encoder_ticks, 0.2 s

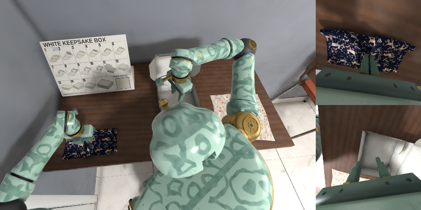R joints 131 53 -84 130 -108 123 -48, 412 -203 164, -1 0 -100, 100 -10 -1, 42. L joints 122 48 -103 106 -114 101 -8, 544 228 43, 0 0 -100, -56 -83 0, 2. Torso joints 141. Base. Camera 150 106 764, 40 -30 -87, -63 -78 -2
3533,2653,1090,3523,819,3451,1500,42,3432,2590,873,3257,748,3197,1959,2,141,0,0,2048

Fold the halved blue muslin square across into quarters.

3533,2653,1090,3523,819,3450,1500,42,3421,2593,871,3259,742,3186,1964,2,141,0,0,2048
